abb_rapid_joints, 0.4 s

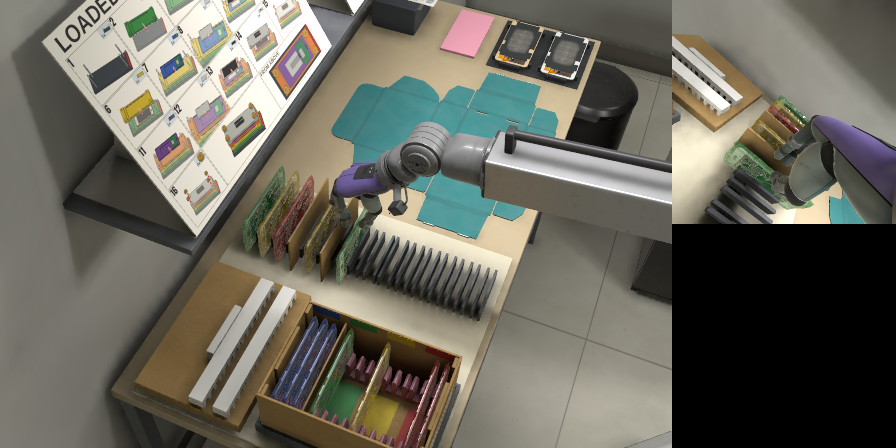R joints -15 83 258 3 -46 -5, 857 248 122, -1 0 -100, 94 33 0, 16, tips 15 32 122, 23 63 123, 7 63 122, -8 31 78, -18 32 70. Torso joints 673. Base. Camera 292 946 1205, 42 -48 -77, -76 -65 0
MoveAbsJ [-15.5,83.2,258.4,3.4,-46.5,-5.3], vmax, fine, tool0;
g_MoveTo 15.8;
Set_thumb [14.7,32.0,121.6];
Set_index [23.4,62.5,122.8];
Set_middle [6.6,63.0,122.3];
Set_ring [-8.3,31.1,78.3];
Set_little [-18.0,32.3,70.4];
Set_torso [672.5];
Set_base [0.0,0.0,0.0];

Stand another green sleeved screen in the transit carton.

MoveAbsJ [-14.6,83.0,261.8,4.0,-46.3,-6.5], vmax, fine, tool0;
g_MoveTo 15.5;
Set_thumb [14.6,32.0,121.6];
Set_index [23.4,62.4,123.1];
Set_middle [6.5,62.2,122.4];
Set_ring [-8.3,31.1,77.7];
Set_little [-17.9,32.6,70.4];
Set_base [-0.1,-0.1,0.0];
